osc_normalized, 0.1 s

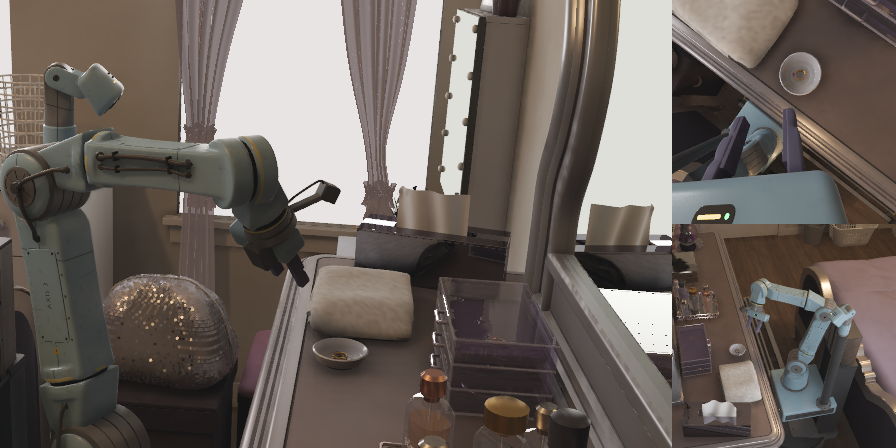R 339 -9 139, 36 44 -82, 75 -66 -2, 41. Base. Camera 438 -1130 537, -4 96 -27, 100 6 6

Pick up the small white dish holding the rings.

[0.018, -0.034, -0.047, 0.058, 0.040, -0.122, 0.50, 0.000, 0.000, 0.000]
